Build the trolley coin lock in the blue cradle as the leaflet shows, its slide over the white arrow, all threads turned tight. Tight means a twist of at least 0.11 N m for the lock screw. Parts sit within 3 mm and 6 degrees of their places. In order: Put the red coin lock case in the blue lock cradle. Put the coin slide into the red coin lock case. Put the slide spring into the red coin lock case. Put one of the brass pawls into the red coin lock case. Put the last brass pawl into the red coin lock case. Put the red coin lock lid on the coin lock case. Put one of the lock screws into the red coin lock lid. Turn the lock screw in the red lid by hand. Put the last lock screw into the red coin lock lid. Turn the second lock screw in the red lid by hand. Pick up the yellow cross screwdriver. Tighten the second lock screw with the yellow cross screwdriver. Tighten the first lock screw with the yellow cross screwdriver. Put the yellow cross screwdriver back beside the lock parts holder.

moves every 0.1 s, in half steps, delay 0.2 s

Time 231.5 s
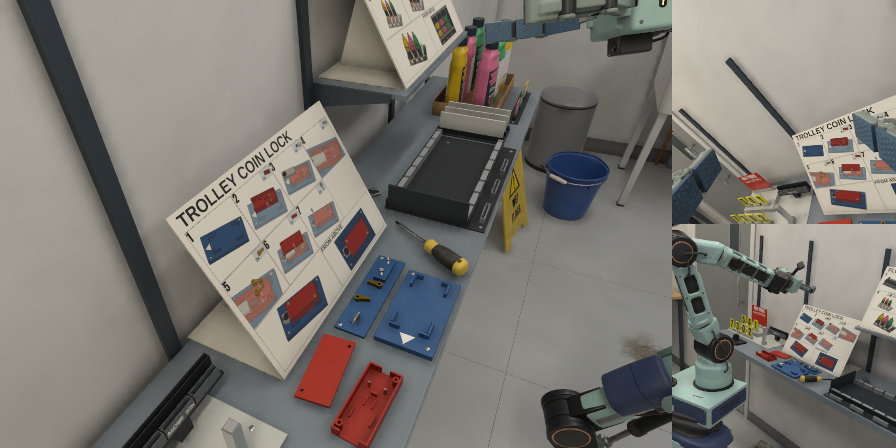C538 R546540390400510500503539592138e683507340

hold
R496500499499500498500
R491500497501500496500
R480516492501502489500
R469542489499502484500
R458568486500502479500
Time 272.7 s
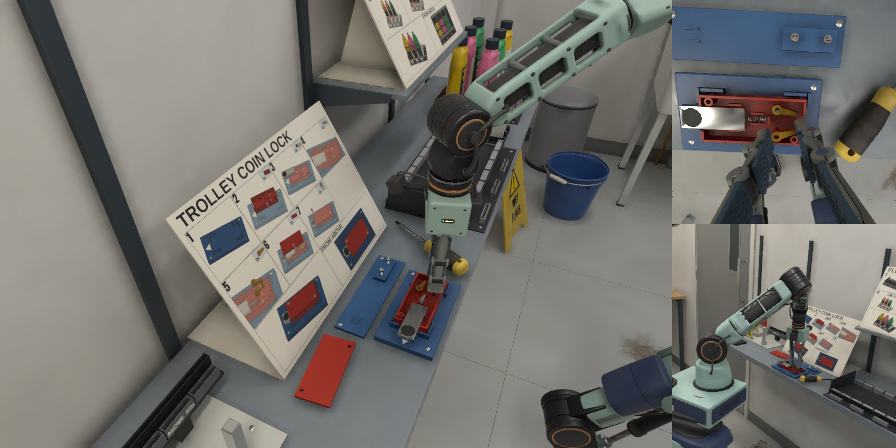C538 R538641391500600500515500599028e615533409

R500508500
hold
hold
hold
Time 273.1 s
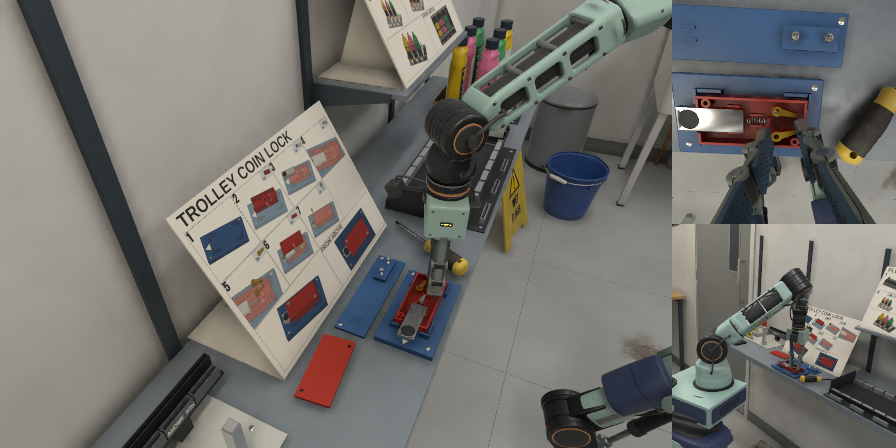C538 R538643391501600500515500599028e614534409

R500500500500500500510
R500500500500498500506
hold
hold
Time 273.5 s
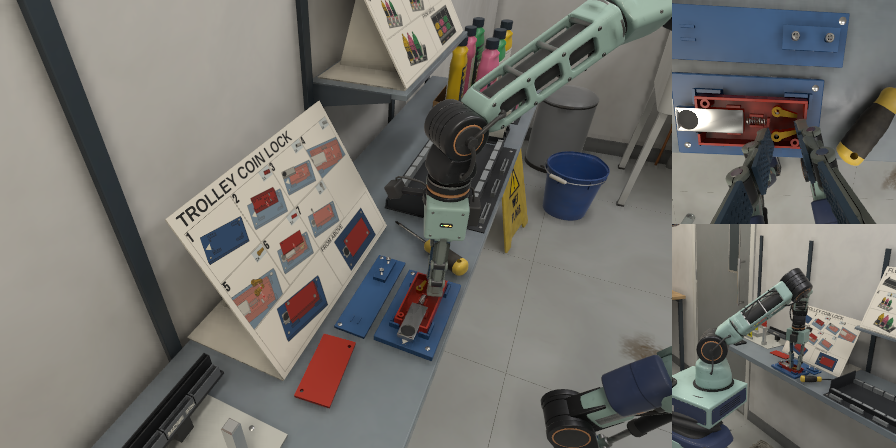C538 R538643391501600500515500599035e614534409

R502492499498502501540
R502476499498502501540
R500466500500500500540
R498466501502500499540
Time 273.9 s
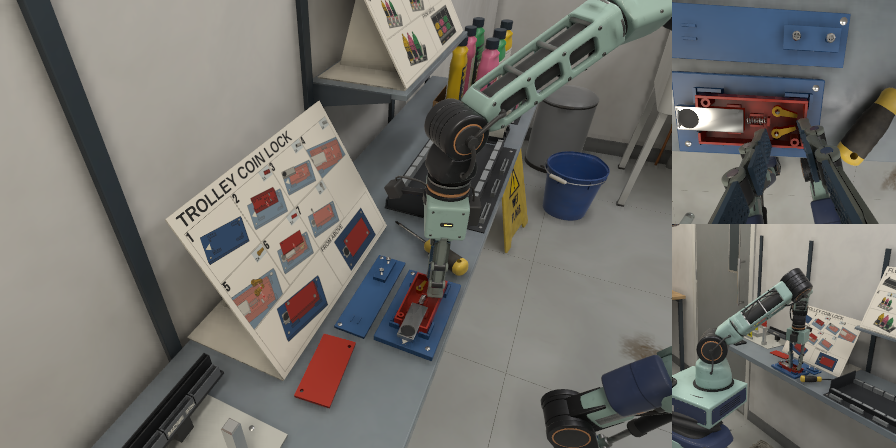C538 R538642391501600499515501599036e616533409

R500478500500500500532
R500490500
hold
hold
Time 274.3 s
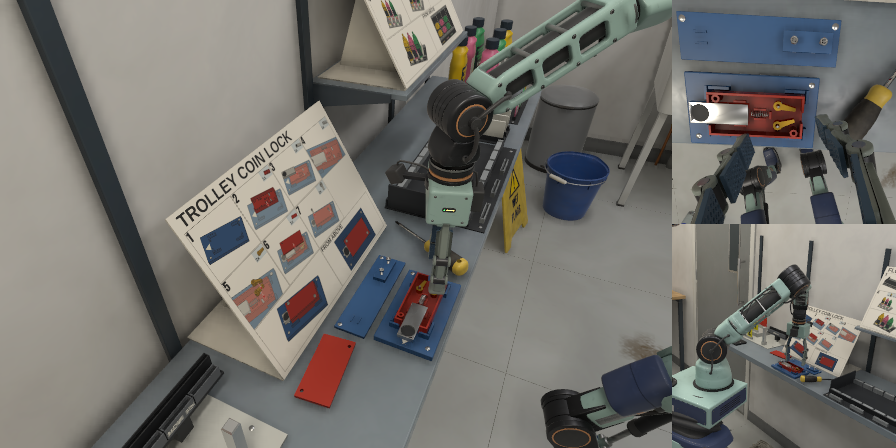C538 R538636391500600500515500599085e617530408

hold
R501502502504504505460
R499504504506510513460
R499506509509516520460
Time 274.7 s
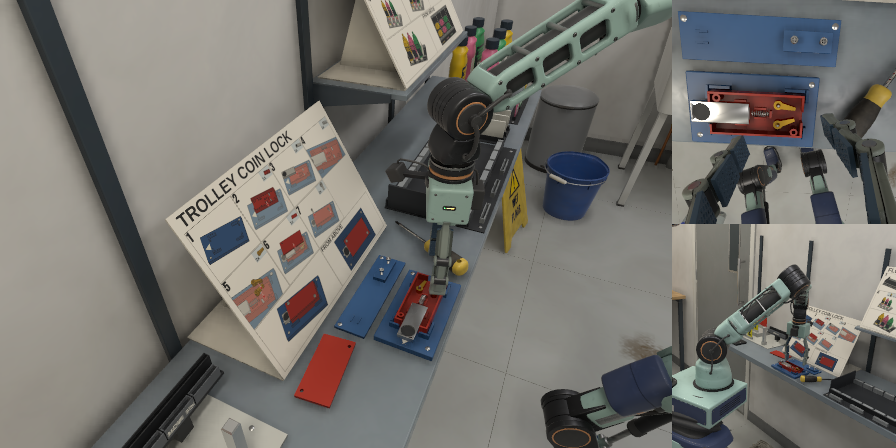C538 R538636391499600501516500599085e618530407

R499508511509520522460
R499508509510520524460
R499506509510520526470
R499506509510520526500e513462456
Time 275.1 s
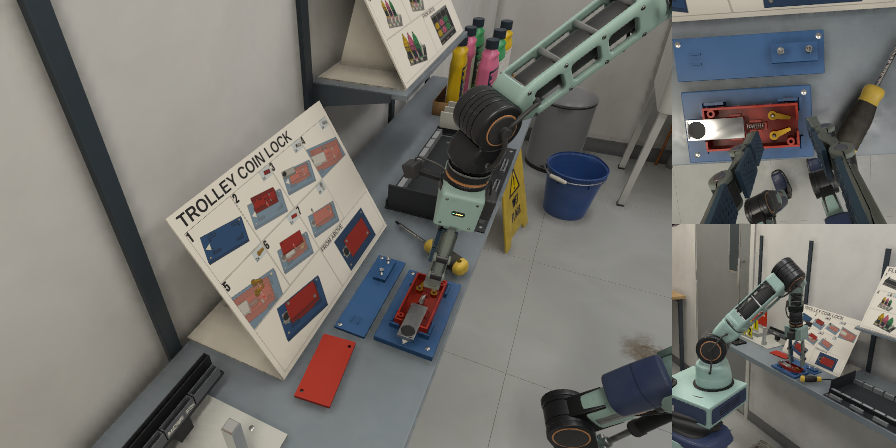C538 R537638393483598509530497595038e623523402

R499508509512520525500e504464448
R499508511512522525500
R501506508510520524500
R501506508510520524500
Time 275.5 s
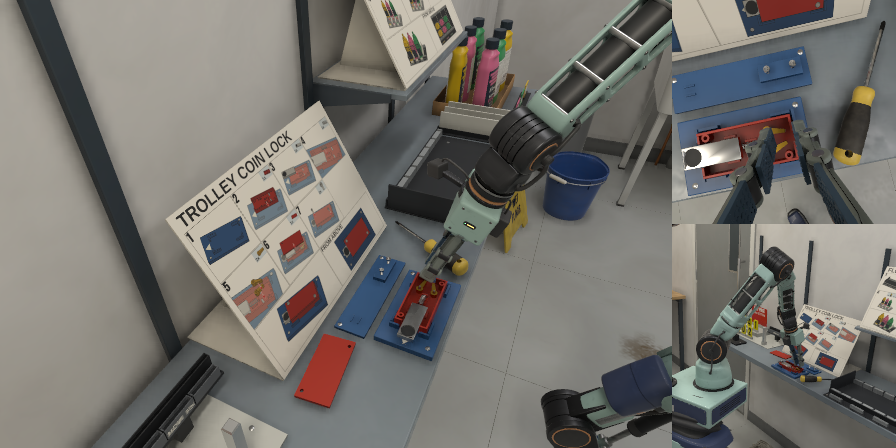C538 R537639395467592521545496589022e624515390

R500508506509520522500
R499506504508516518500
R500504506507514517500
R499500504503508510500
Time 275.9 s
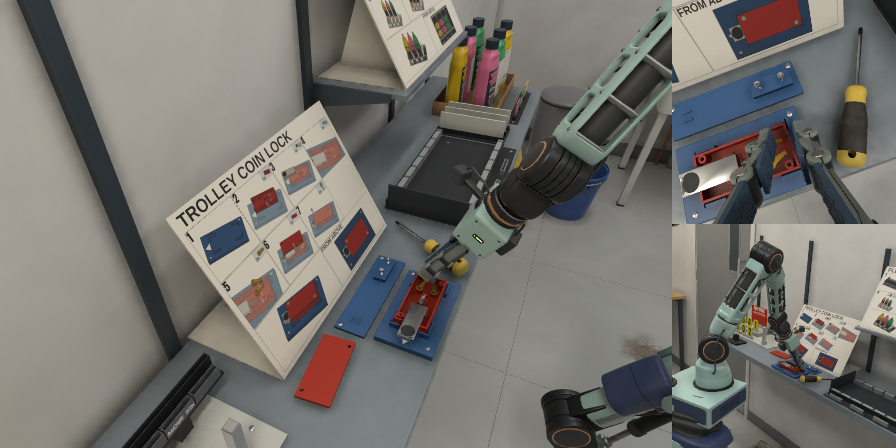C538 R537641397456584532557498582022e621512383

hold
hold
hold
R498506501
R496510501501502502500
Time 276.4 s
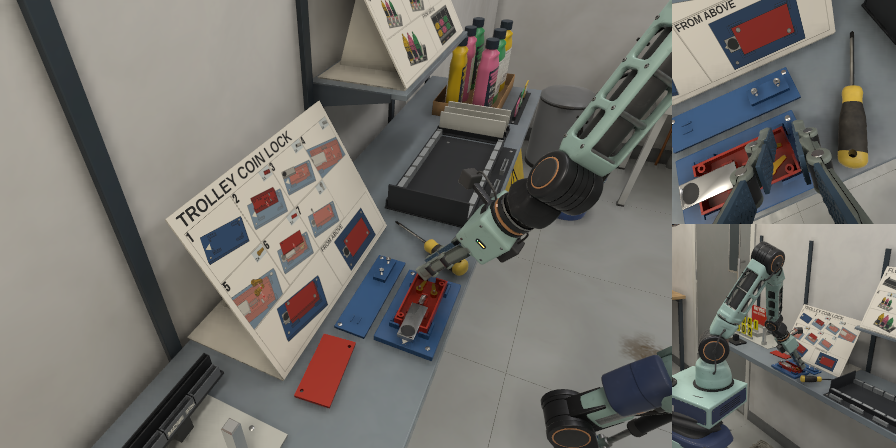C538 R537641397454581535560500580022e620513384

R497512503
R498510501
R500510500
R500510500
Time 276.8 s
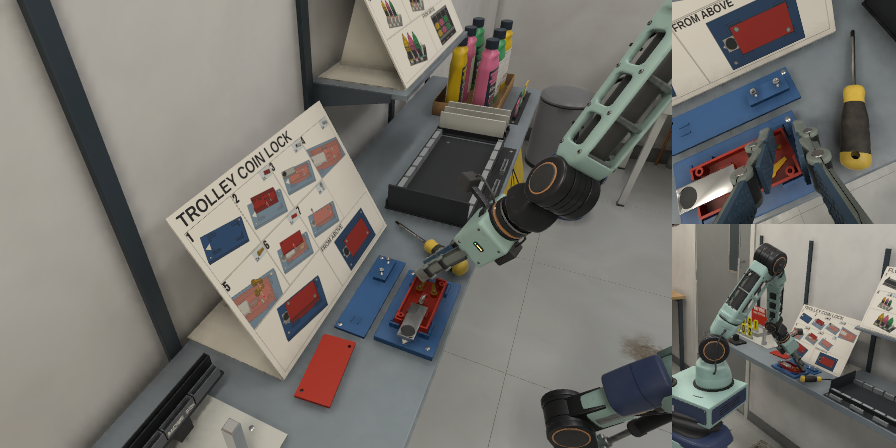C538 R537643397453581536561500579022e618515386

hold
hold
hold
R502504499500504500500
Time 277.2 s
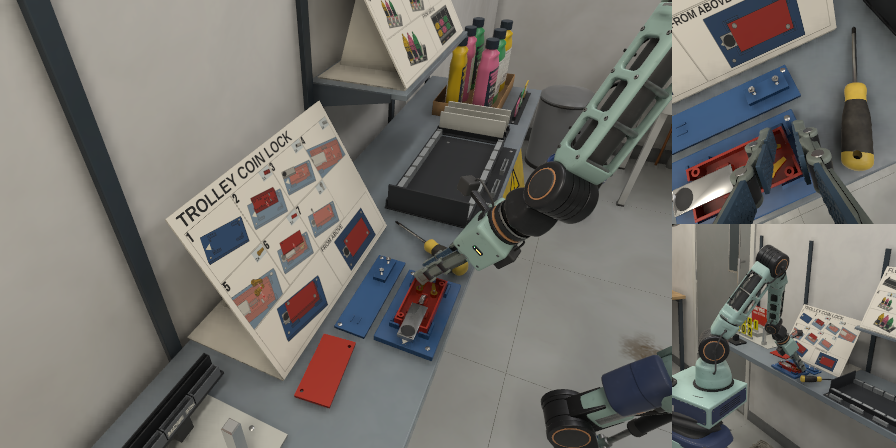C538 R537644397453581536561500579022e618515387

R503504497499510498500
R503504497499514498500
R503504497500514500500
R503504497500512500500
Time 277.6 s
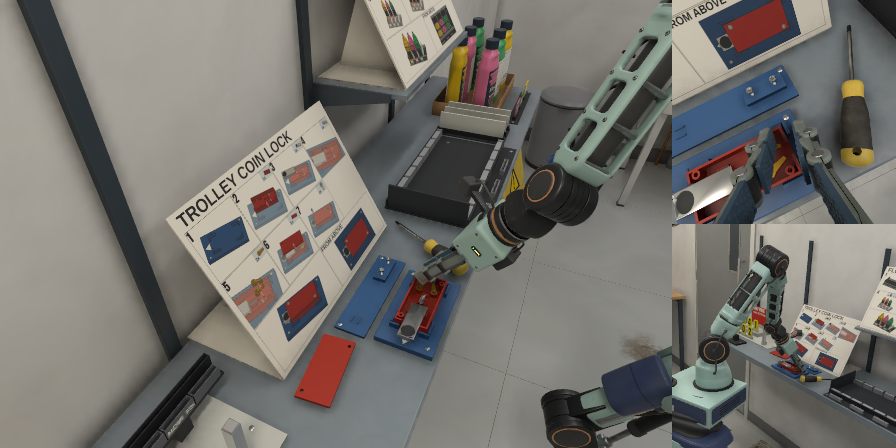C538 R537644397456581539566500575022e616516386

R503504497499512498500
R503504497
hold
hold
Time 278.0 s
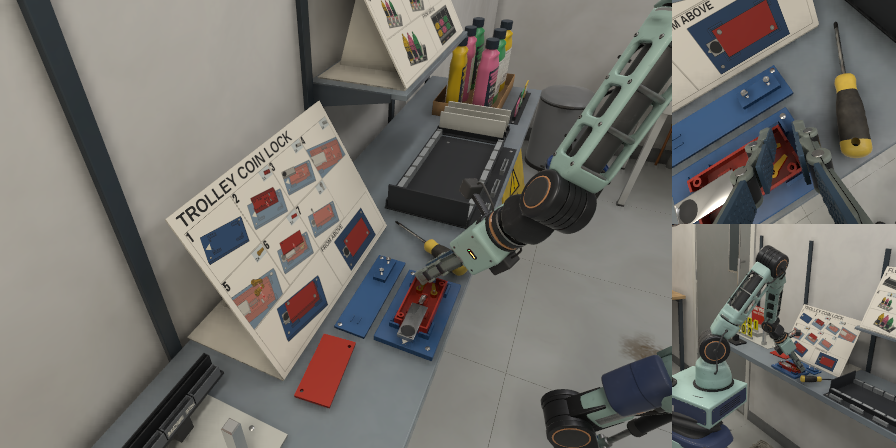C538 R537644397459581542572500570022e614516385

R501504497499504498500
R503504497499508498500
R503504497500510500500
R503504497500510500500
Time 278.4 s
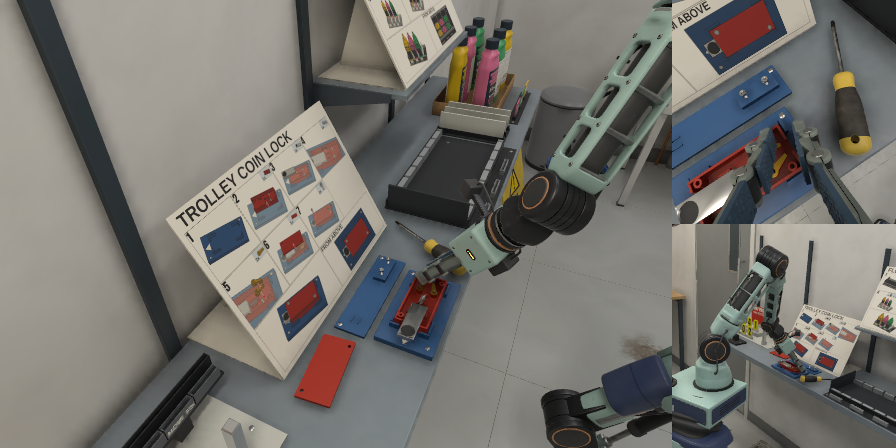C538 R537644397460581544574500568022e614516385

hold
hold
hold
R499494498
